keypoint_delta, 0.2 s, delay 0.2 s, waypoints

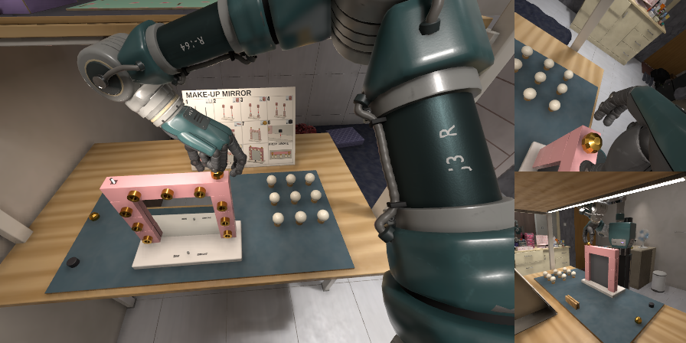R -83 296 309, 0 100 -1, 100 0 -8, 54, tips 15 12 124, 23 81 125, 6 81 124, -10 40 61, -21 40 56. Base. Head -17 45. Camera 593, 0 71 71, 100 0 0

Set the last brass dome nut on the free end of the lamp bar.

R502485496523498444473500555t500501501i500499500m500498501r500500503l500500502 B499500500
